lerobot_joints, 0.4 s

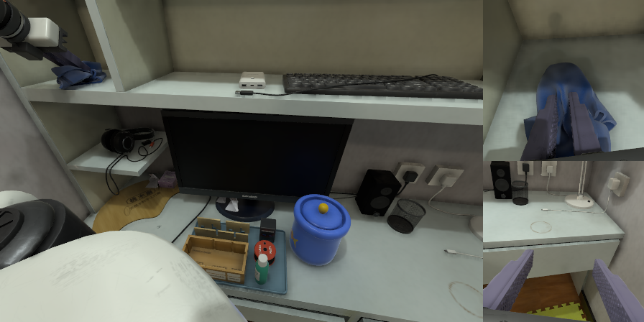R joints -36 35 44 127 85 -52 -35, 419 -393 224, 84 34 -42, 38 -93 0, 81. L joints 99 117 -46 81 69 -88 2, 171 836 521, 51 62 -60, 77 -64 0, 16. Torso joints 391. Base. Head 50 34. Camera 127 66 619, 53 64 -56, 77 -64 0
{"right_j1.pos": -36.0, "right_j2.pos": 35.2, "right_j3.pos": 44.3, "right_j4.pos": 127.0, "right_j5.pos": 85.5, "right_j6.pos": -51.8, "right_j7.pos": -35.3, "right_grip.pos": 63, "left_j1.pos": 99.3, "left_j2.pos": 117.2, "left_j3.pos": -45.5, "left_j4.pos": 80.7, "left_j5.pos": 68.9, "left_j6.pos": -87.7, "left_j7.pos": 2.3, "left_grip.pos": 12, "t1.pos": 391.3, "forward.pos": 0.0, "left.pos": 0.0, "turn_left.pos": 0.0, "pan.pos": 50.0, "tilt.pos": 33.9}

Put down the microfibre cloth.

{"right_j1.pos": -36.0, "right_j2.pos": 35.2, "right_j3.pos": 44.4, "right_j4.pos": 127.0, "right_j5.pos": 85.5, "right_j6.pos": -51.8, "right_j7.pos": -35.3, "right_grip.pos": 63, "left_j1.pos": 97.5, "left_j2.pos": 117.8, "left_j3.pos": -41.3, "left_j4.pos": 82.3, "left_j5.pos": 69.8, "left_j6.pos": -92.5, "left_j7.pos": 2.6, "left_grip.pos": 7, "t1.pos": 391.0, "forward.pos": 0.0, "left.pos": -0.1, "turn_left.pos": 0.0, "pan.pos": 50.0, "tilt.pos": 33.9}
